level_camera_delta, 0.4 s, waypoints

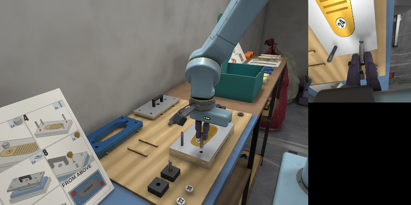R 118 331 513, 0 100 0, 82 0 -58, 9. Camera 432, -2 40 92, 100 5 0

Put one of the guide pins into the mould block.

R499503500500500499491
